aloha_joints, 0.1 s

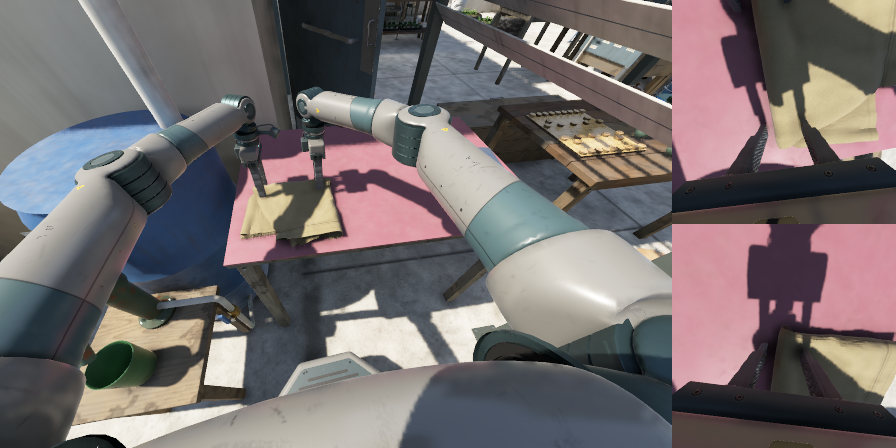R joints 84 8 -94 46 -86 88 -50, 753 -85 27, -13 1 -99, -99 4 13, 61. L joints 81 10 -82 46 83 -94 -57, 759 114 26, -13 1 -99, -99 5 13, 61. Torso joints 657. Base. Head -12 52. Camera 131 -16 575, 60 -13 -79, -21 -98 0
[1.405, 0.171, -1.437, 0.794, 1.446, -1.633, -1.000, 0.48, 1.474, 0.142, -1.633, 0.802, -1.506, 1.540, -0.868, 0.47, 0.657, 0.000, 0.000, 0.000, -0.211, 0.908]

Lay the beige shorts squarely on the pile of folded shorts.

[1.395, 0.163, -1.438, 0.776, 1.439, -1.620, -1.011, 0.48, 1.462, 0.138, -1.636, 0.791, -1.511, 1.529, -0.874, 0.47, 0.657, 0.000, 0.000, 0.000, -0.211, 0.908]
